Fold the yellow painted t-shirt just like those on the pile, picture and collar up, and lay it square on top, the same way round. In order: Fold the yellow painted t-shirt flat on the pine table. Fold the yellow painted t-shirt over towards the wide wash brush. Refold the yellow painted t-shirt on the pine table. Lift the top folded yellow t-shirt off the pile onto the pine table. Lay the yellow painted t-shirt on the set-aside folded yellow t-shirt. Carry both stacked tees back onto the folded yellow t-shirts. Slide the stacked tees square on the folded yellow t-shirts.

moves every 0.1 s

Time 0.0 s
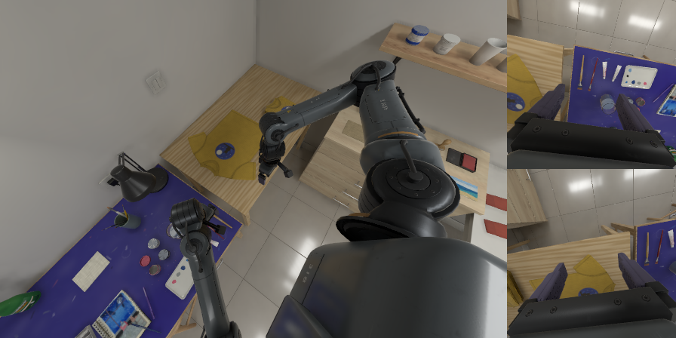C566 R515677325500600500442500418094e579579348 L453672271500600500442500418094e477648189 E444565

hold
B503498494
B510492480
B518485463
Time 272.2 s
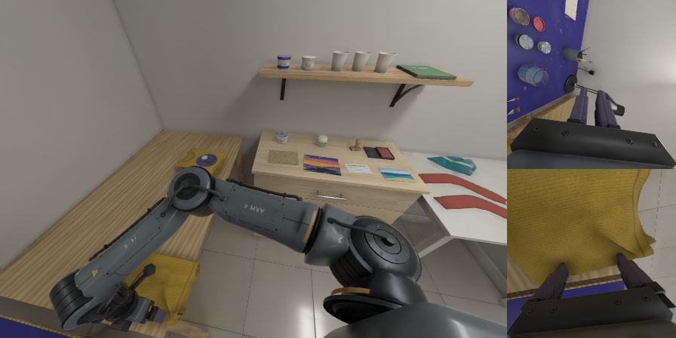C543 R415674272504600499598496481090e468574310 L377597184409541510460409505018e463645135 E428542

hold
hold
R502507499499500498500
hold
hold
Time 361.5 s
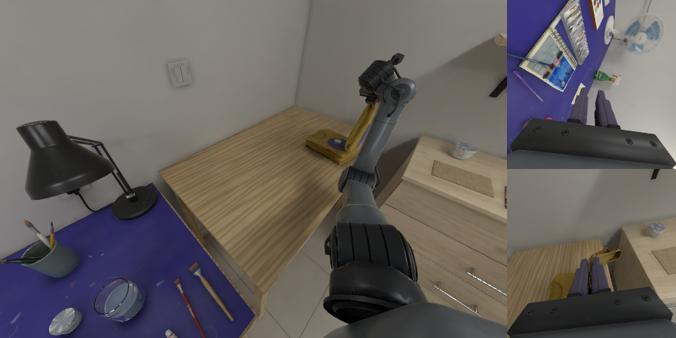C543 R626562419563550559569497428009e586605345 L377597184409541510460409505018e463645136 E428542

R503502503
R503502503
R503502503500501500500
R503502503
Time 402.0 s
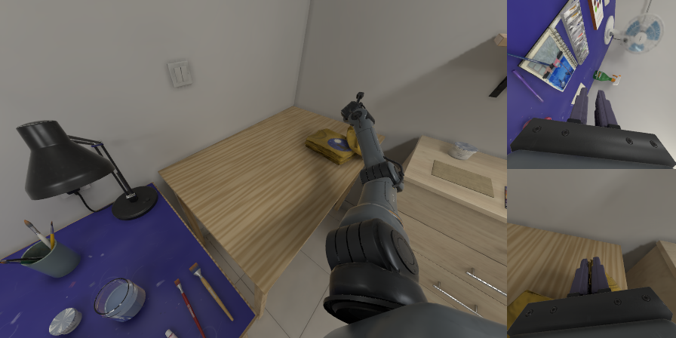C543 R643604462562547563579468447009e599595339 L377597184409541510460409504018e463645135 E428542

R495501502499500499500
R495502502499500499500
R495502502499499499500
R495501502499499499500
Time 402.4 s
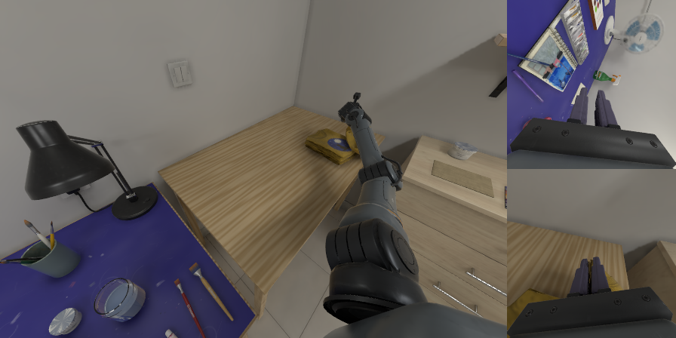C543 R641605462562547563578466448009e598595340 L377597184409541510460409505018e463645135 E428542

R495501502499500499500
R495502502
R495502502500500498500
R495501502
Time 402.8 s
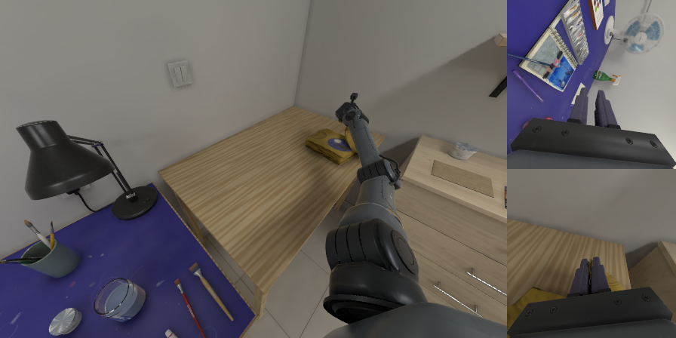C543 R639606463563547562578465448009e597595340 L377597184409541510460409504018e463645135 E428542

R495502501499500499500
R495502501
R495501502499500499500
R495501502
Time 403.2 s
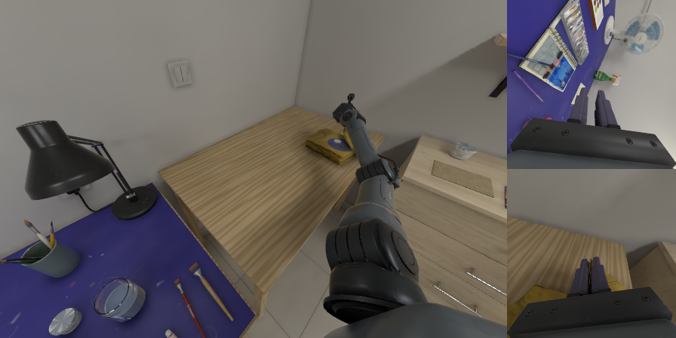C543 R636606464564546562577463448009e596594341 L377597184409541510460409505018e463645135 E428542

R495501502499500499500
R495501502
R495502502499500499500
R495502501499500498500
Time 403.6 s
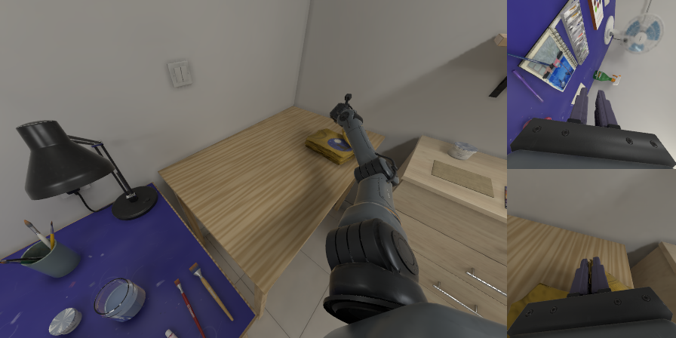C543 R634607465564546561577462449009e595594342 L377597184409541510460409505018e463645135 E428542

R495501501
R495501501
R495502501499500499500
R495502501
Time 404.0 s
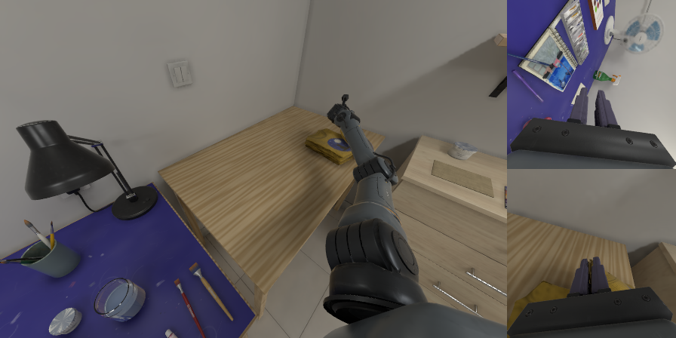C543 R632608465565546561576460449009e595594343 L377597184409541510459409505018e463645135 E428542

R495501501500500499500
R494501501500500499500
R494502501499500499500
R495501501499500499500
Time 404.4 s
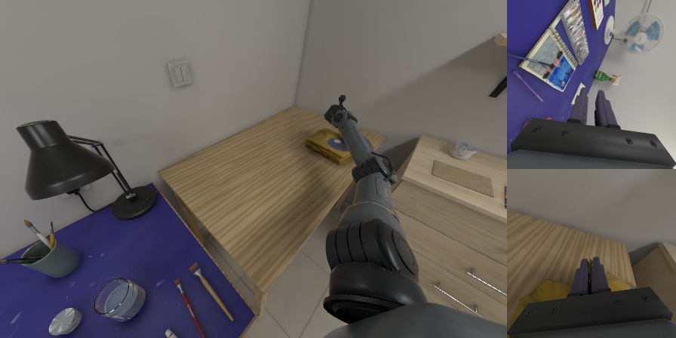C543 R630609466566545560575459449009e594594343 L377597184409541510459409505018e463645135 E428542

R495501501499500499500
R495501501
R495501501499500498500
R494501501
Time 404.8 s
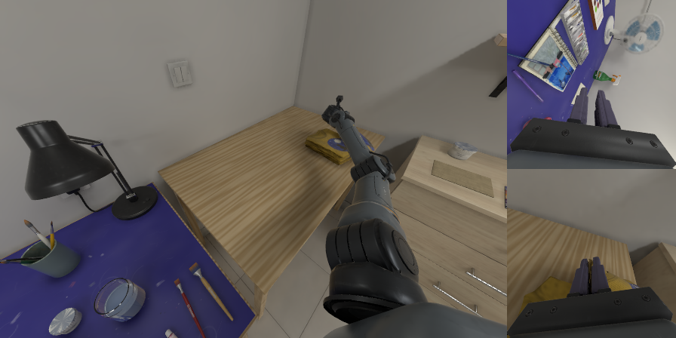C543 R627609466566545560575457449009e593594344 L377597184409541510459409505018e463645135 E428542

R495501500499500499500
R495502500499500499500
R495502500
R495501500499501499500
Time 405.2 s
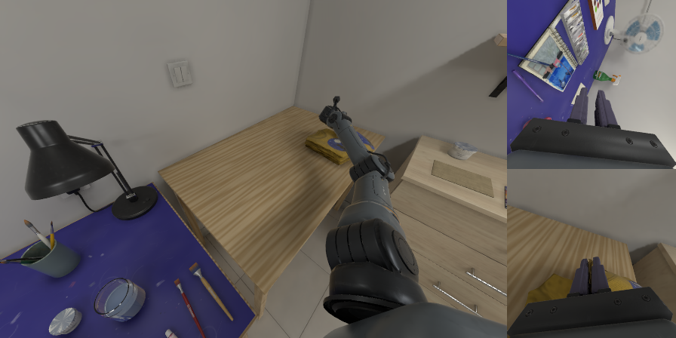C543 R625610466567545559574455450009e593594344 L377597184409541510459409505018e463645135 E428542

R495501500
R494501500499500498500
R494501500499500498500
R495501500
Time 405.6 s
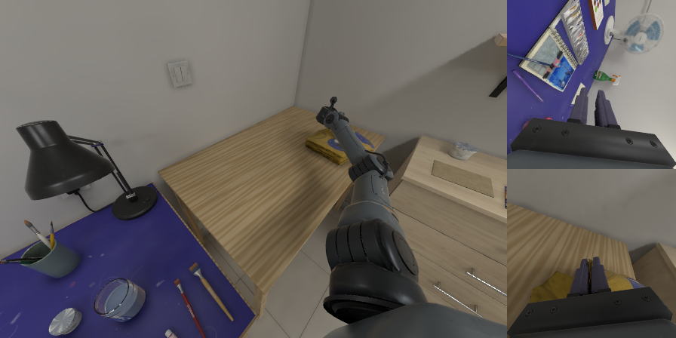C543 R622610466569544558573453450009e592593345 L377597184409541510459409505018e463645135 E428542

R495501500499501499500
R494501500
R494501500499500499500
R495502499499500499500
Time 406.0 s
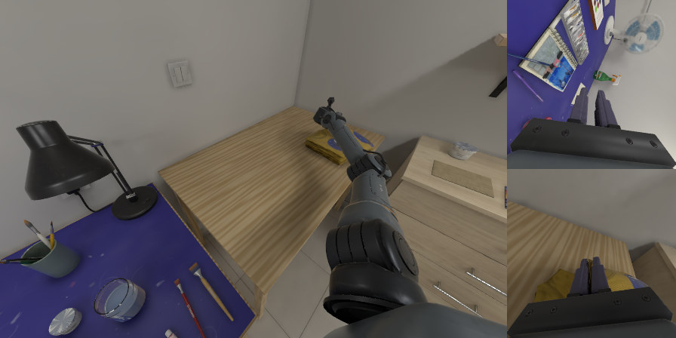C543 R620611466570544557572452450009e591593345 L377597184409541510460409504018e463645135 E428542

R495501499499501499500
R495501499499501498500
R495501499
R495501499
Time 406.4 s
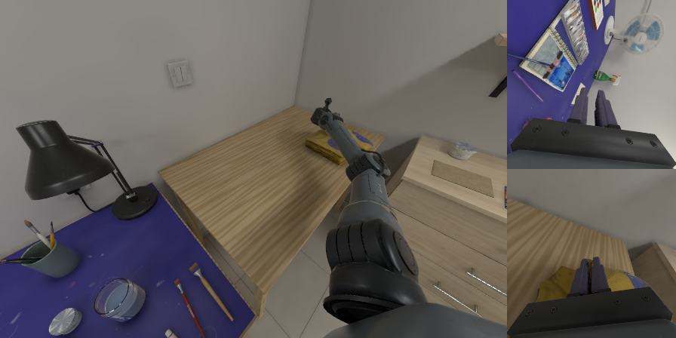C543 R618611466571543556570449450009e590593346 L377597184409541510460409504018e463645135 E428542

R495501499499501499500
R495501499
R494501500499500499500
R494501499499500498500
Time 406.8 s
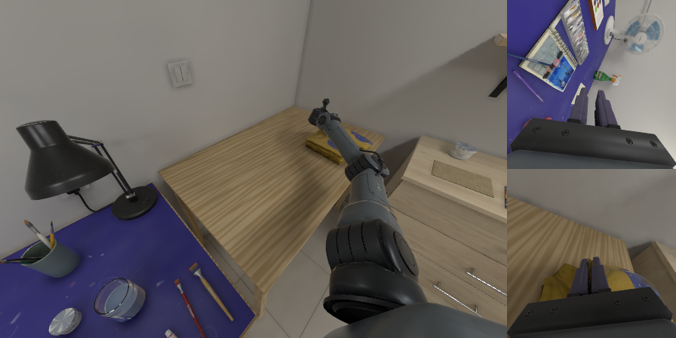C543 R616612465572543555569448450009e590593346 L377597184409541510460409505018e463645135 E428542

R494501499499501498500
R495501499
R495501499499501499500
R495501499
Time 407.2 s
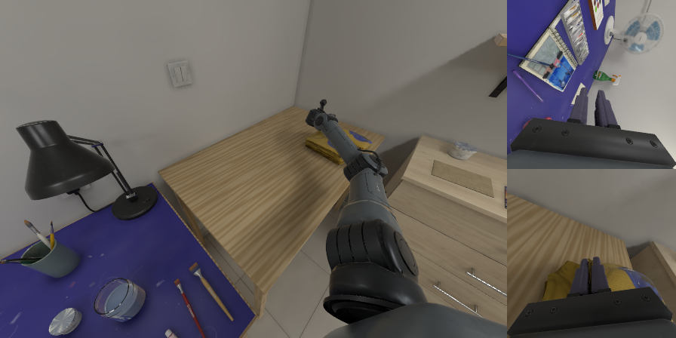C543 R613613465573542553567446450009e589593347 L377597184409541510460409505018e463645135 E428542

R494501499499500499500
R495501498499500499500
R495501498499501499500
R495501499499501498500
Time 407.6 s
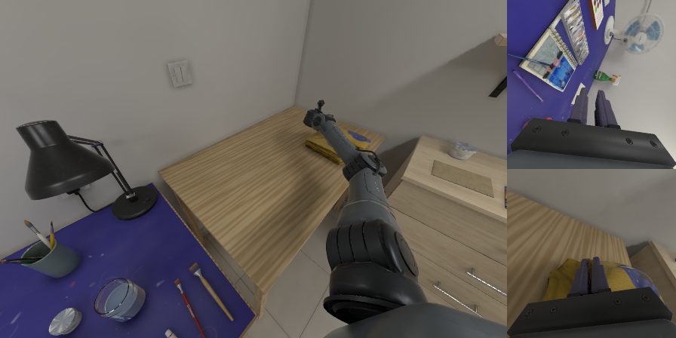C543 R611613464574542552566444450009e588593347 L377597184409541510459409505018e463645136 E428542

R494501499
R494501499499501499500
R495501498499501499500
R495501499499501499500
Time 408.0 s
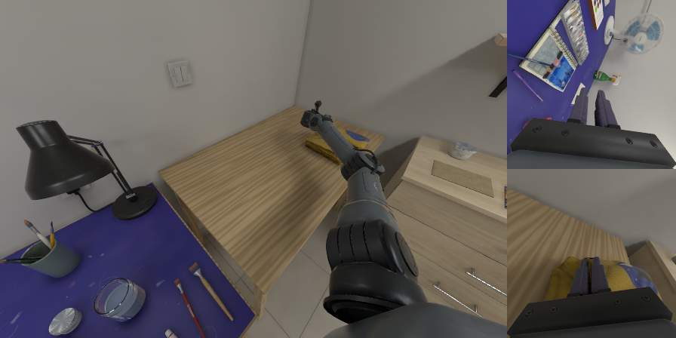C543 R609613464576541551565442450009e587593348 L377597184409541510459409505018e463645135 E428542

R495502499499501499500
R494501499499501499500
R494500498499500499500
R494501498499500499500
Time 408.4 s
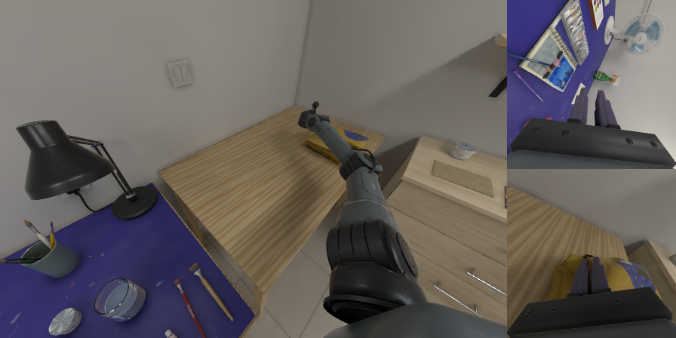C543 R606614463577540550564441450009e586593348 L377597184409541510460409504018e463645135 E428542

R495502498499501499500
R495501498499501499500
R495500498499501499500
R495501499499501499500
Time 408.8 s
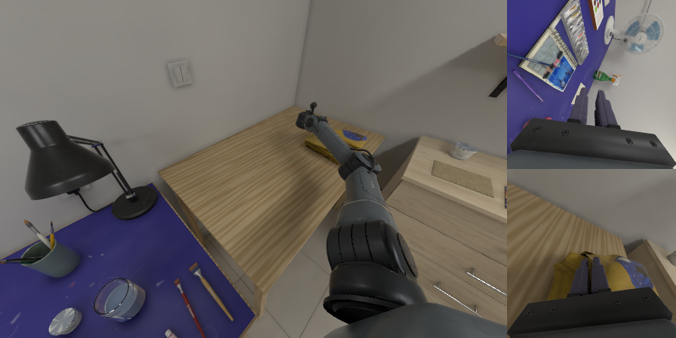C543 R604615462578540549562439450009e585593349 L377597184409541510460409505018e463645135 E428542

R495502499499501499500
R495502498
R494501498499501499500
R495501498499501498500
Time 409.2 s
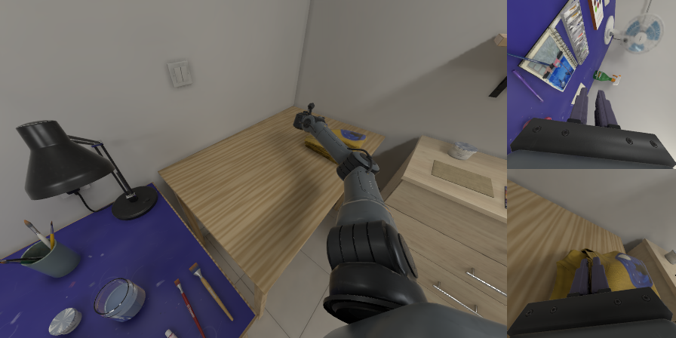C543 R602615462578540548561438450009e584594350 L377597184409541510459409505018e463645135 E428542

R495501498
R495501498
R495501498499501499500
R494501498
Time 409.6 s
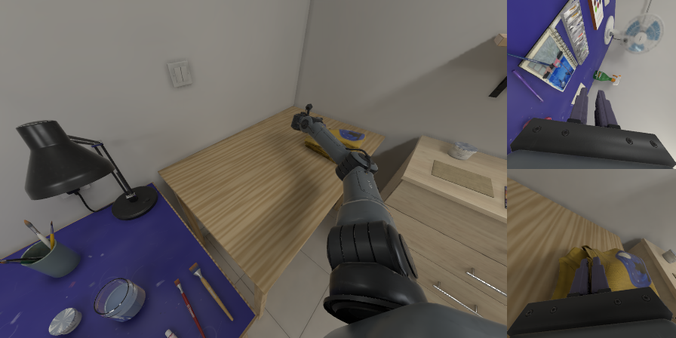C543 R600616461580539546559437450009e583594350 L377597184409541510459409505018e463645136 E428542

R494501499499501499500
R495501499499501499500
R495501498499501499500
R495502498499501499500
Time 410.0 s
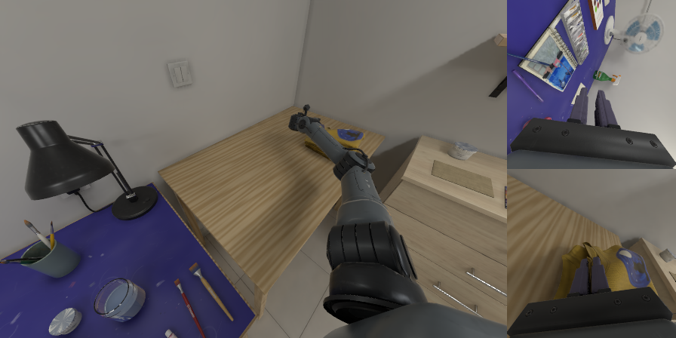C543 R598616460581538545558435451009e582594351 L377597184409541510459409504018e463645135 E428542

R495502498499501499500
R495501498499501499500
R495501498499501499500
R495502498499501499500
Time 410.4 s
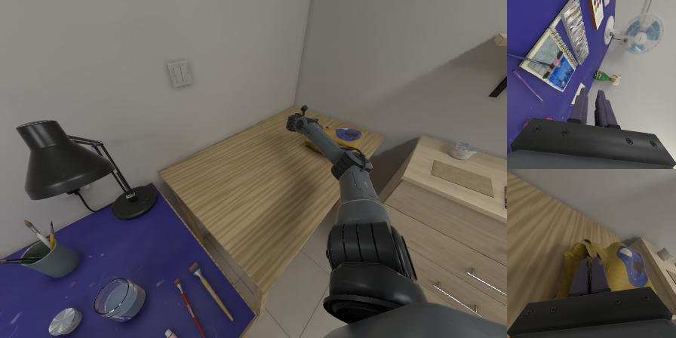C543 R595617460582538544557434451009e580594351 L377597184409541510459409505018e463645135 E428542

R495502498499501499500
R494501498
R495501498499501499500
R496501498499501498500
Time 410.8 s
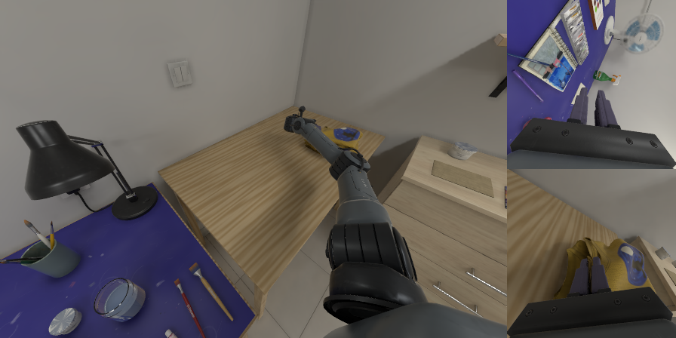C543 R593618459583537542555432451009e579594352 L377597184409541510459409505018e463645135 E428542

R497501499
hold
hold
hold
R499500499499500500500
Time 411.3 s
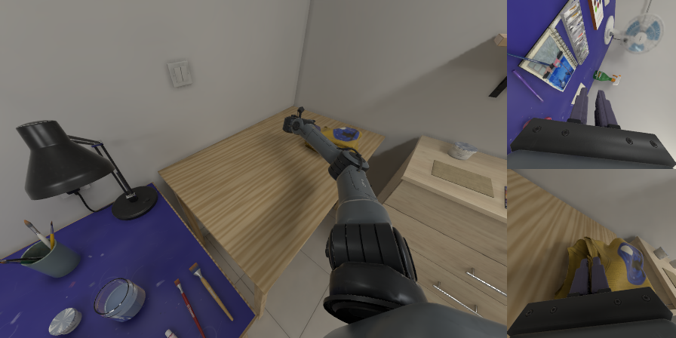C543 R592618459583536542554432451009e578594352 L377597184409541510459409505018e463645135 E428542

R498501499499500499500
R497501499499501498500
R496501499498502498500
R495501499498501498500
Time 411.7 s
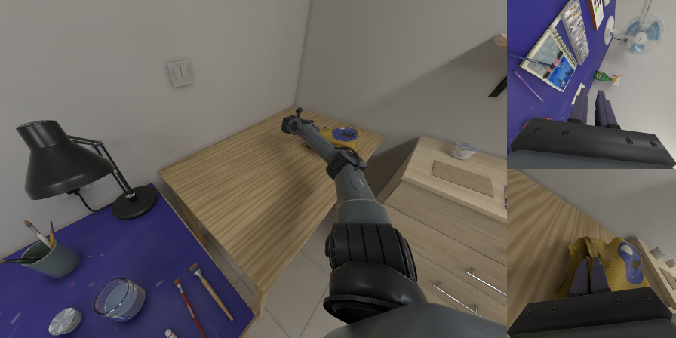C543 R591618458585535540552430452009e576594353 L377597184409541510459409504018e463645136 E428542

R496502499498501498500
R497502499498501498500
R496501499498501498500
R496501499498501498500
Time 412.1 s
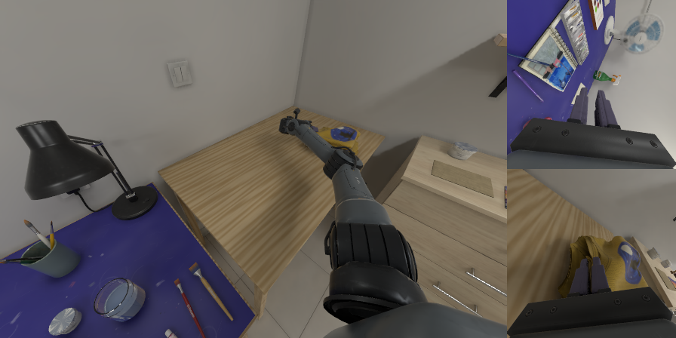C543 R589619458586534538550427453009e574594354 L377597184409541510459409505018e463645135 E428542

R497501499499501499510
R499501499500501499507
hold
R500500500
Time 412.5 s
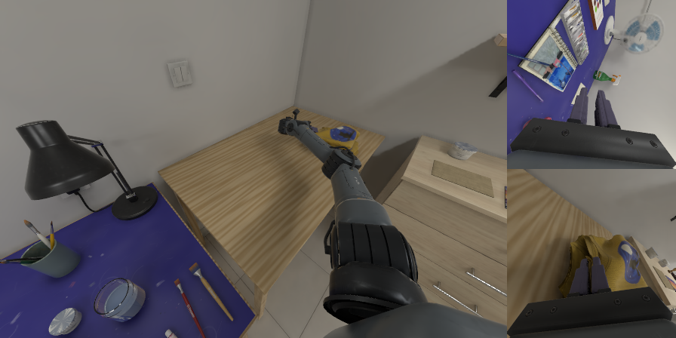C543 R589619458587533537548426453009e573594354 L377597184409541510460409505018e463645135 E428542

hold
hold
hold
hold
R499500500500500501508
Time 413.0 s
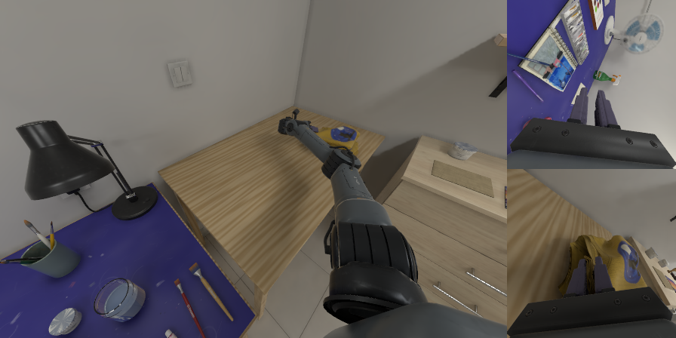C543 R589619458587533537548426453016e573594354 L377597184409541510459409504018e463645135 E428542

hold
hold
hold
hold
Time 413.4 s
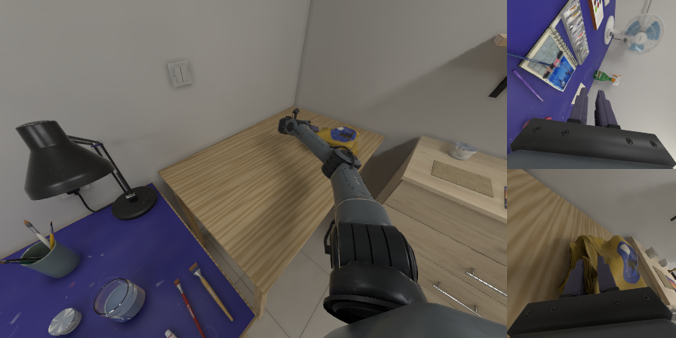C543 R589619458587533537548426453024e573594354 L377597184409541510459409504018e463645135 E428542

hold
R500501499499500500506
hold
hold
hold
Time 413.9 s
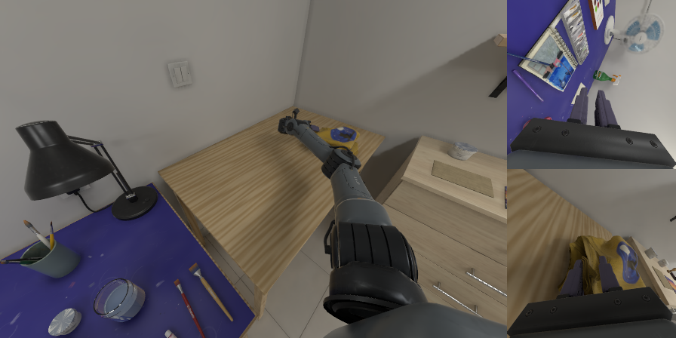C543 R589619458587533536548426453030e573594354 L377597184409541510459409504018e463645135 E428542

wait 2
R498502501500499500500
R497501502
R496499503
R494498503
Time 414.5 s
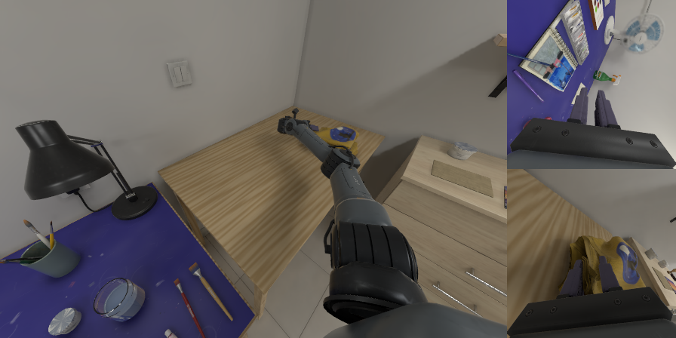C543 R588619459587533537548425454030e571594355 L377597184409541510459409505018e463645136 E428542

R494498503
R495498503
R495497503
R494496503
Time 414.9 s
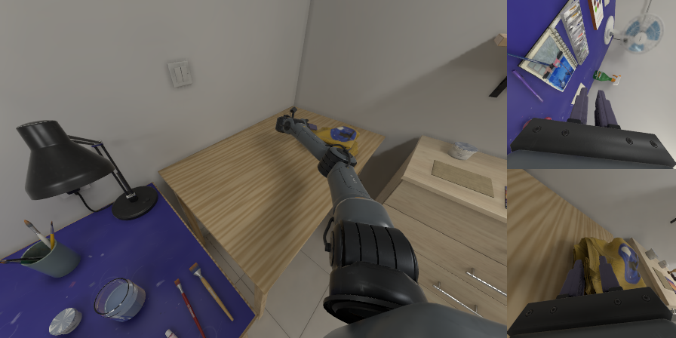C543 R585618460587533537548426454030e569593356 L377597184409541510459409505018e463645135 E428542

R493496502
R493496501
R493496501500501500500
R492496500499502500500
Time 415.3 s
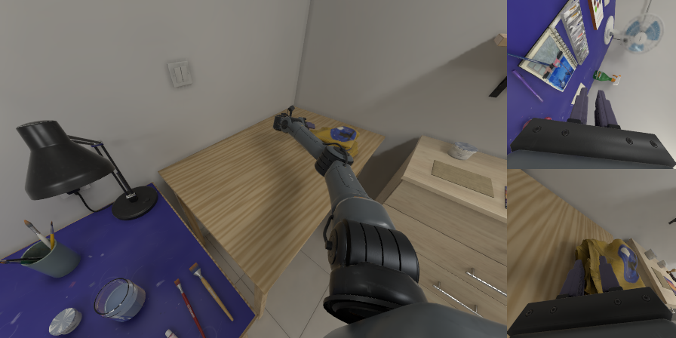C543 R582616461587533536548426454030e566592357 L377597184409541510460409505018e463645135 E428542

R492496499499503499500
R492496499500503499500
R492496498500503500500
R492496498499503499500
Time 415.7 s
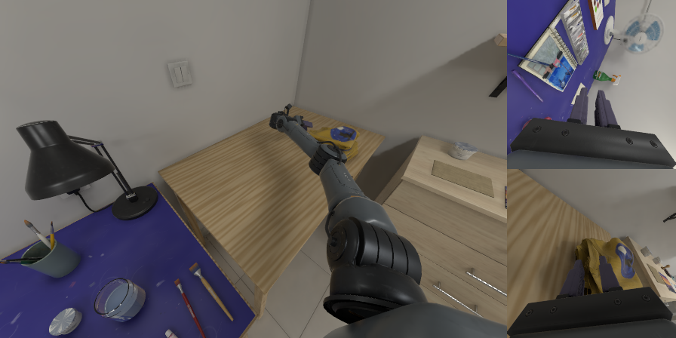C543 R579614460589533532545425452030e561591358 L377597184409541510460409505018e463645135 E428542

R492497498499503499500
R493496498499503500500
R494496498
R495497498500502499500
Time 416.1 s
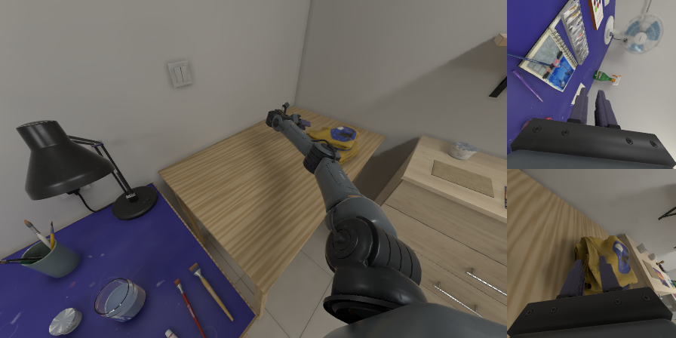C543 R576612459590533528543424452030e557590359 L377597184409541510460409505018e463645135 E428542

hold
hold
R500500500
hold
R500500500500500500540
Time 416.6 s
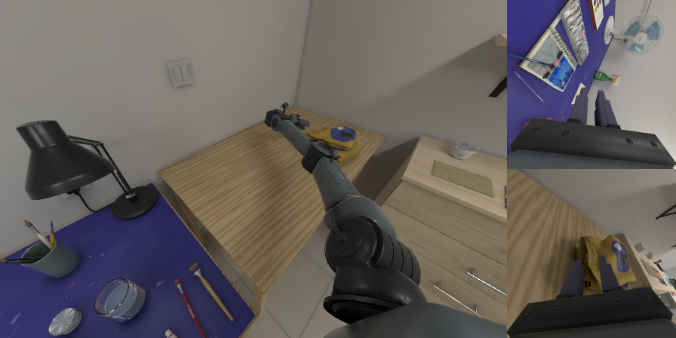C543 R575612459591532527542423451030e555590359 L377597184409541510459409505018e463645135 E428542

R499499499500500500540
R497499499500500500540
R497498499500501501540
R497498498501501501540
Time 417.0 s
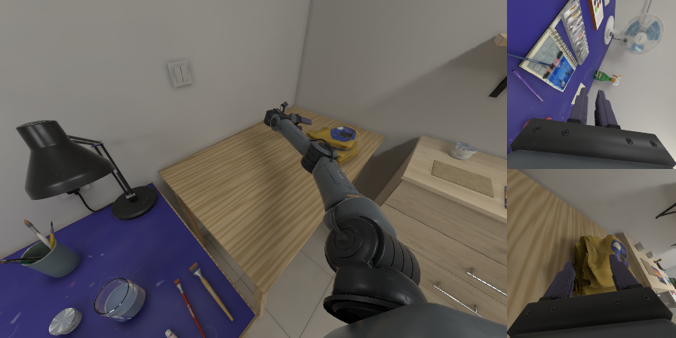C543 R574611459591533526542424451064e555590359 L377597184409541510459409504018e463645136 E428542

R497498498501501500530
R497498498
R496497498
R496497498501501501500
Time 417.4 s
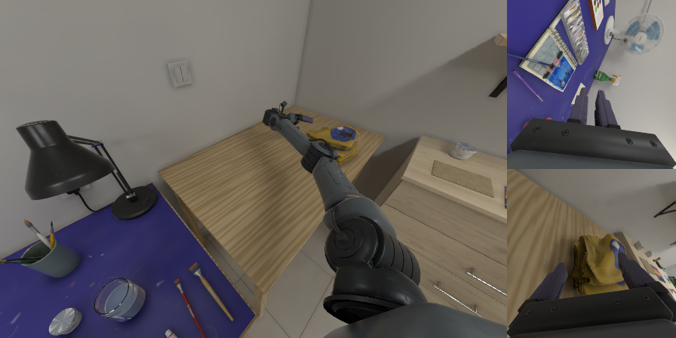C543 R572610458591533526541424449094e555590359 L377597184409541510460409505018e463645136 E428542

R496498498
R496498498
R497498498500501500500
R498498498
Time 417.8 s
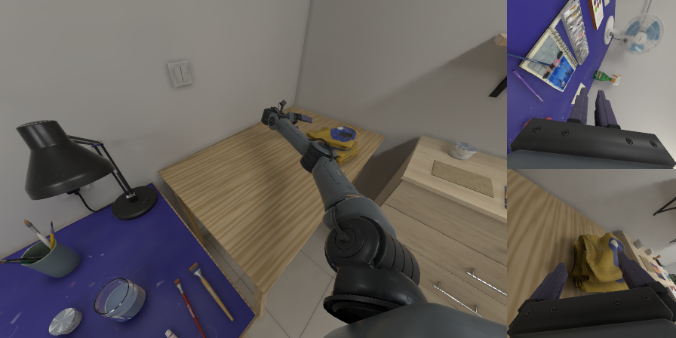C543 R571609457591533525541425448094e554589359 L377597184409541510459409505018e463645136 E428542

R497498498
R497498498501500501500
hold
R500500500500501500500
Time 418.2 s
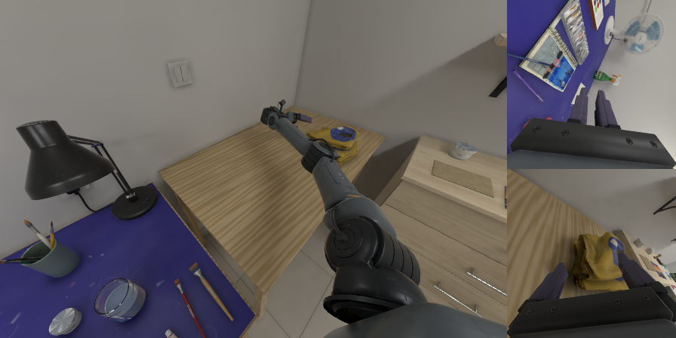C543 R570609456591534525542426447094e555590359 L377597184409541510459409505018e463645136 E428542

hold
hold
hold
R501497500e502497500 L500496500e500496500
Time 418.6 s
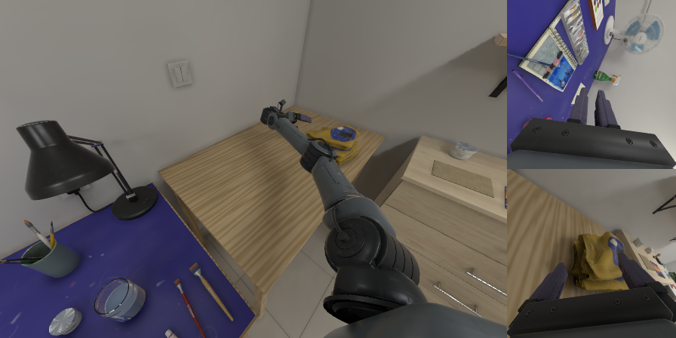C543 R570609456591534524541426447094e554589359 L377597184409541510459409505018e463645136 E428542

R500490500e502491500 L500490500e500490500
R500483500e501483500 L500483500e500483500
R499477500e501479500 L500478500e499479501
R500473500e501476500 L500473500e496477502
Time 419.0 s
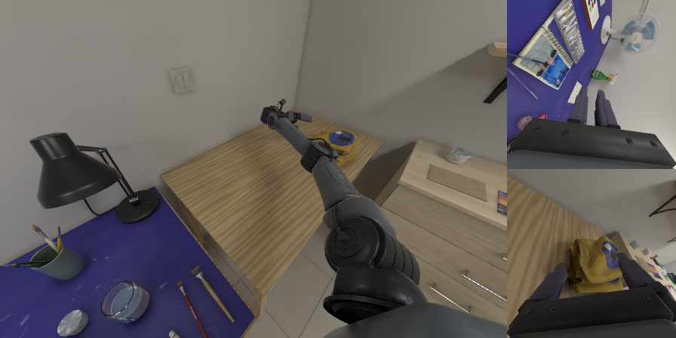C543 R570608456591534524541426447094e554590359 L377596184409541510459409505018e462646136 E428542

R500476500e501478500 L500476500e497478501
R500480500e500480500 L500480500e500480500
R500482500e500480500 L500482500e501481500
R501481500e500480500 L500481500e500480500
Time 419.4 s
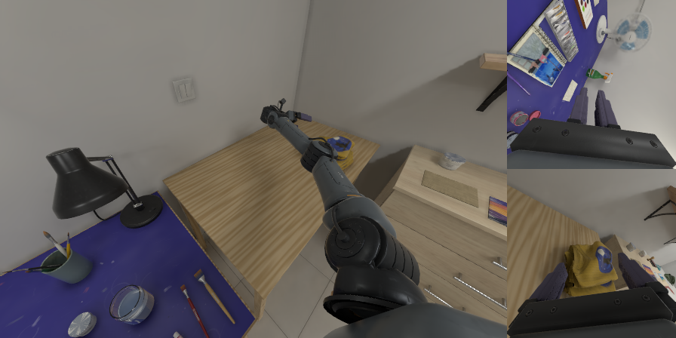C543 R570607456591534524541426447094e554590359 L377596184409541510459409504018e461645136 E428542

R500479501e501480500 L500480500e500480500
R500480500e500480500 L500480500e501480500
R500480500e501480500 L500480500e501480500
R500480500e500480500 L500480500e500480500
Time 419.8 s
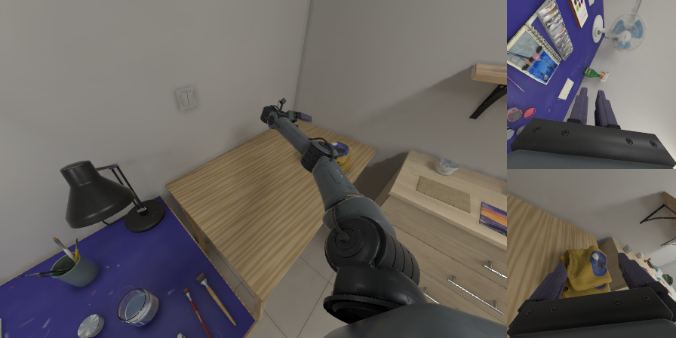C543 R570607456591534524541426447094e554590359 L377596184409541510459409504018e461645136 E428542

R500481500e500480500 L500481500e501480499
R500486500e500482500 L500486500e505482497
R500493500e500489500 L500493500e505489498
hold
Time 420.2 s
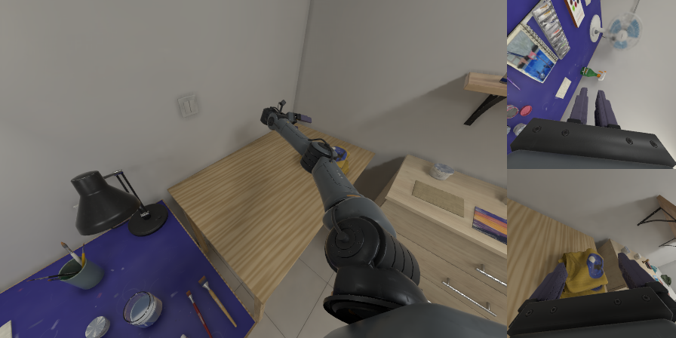C543 R570609456591534524541426447094e554590359 L377598184409541510459409505018e463645135 E428542

hold
hold
hold
R500500500
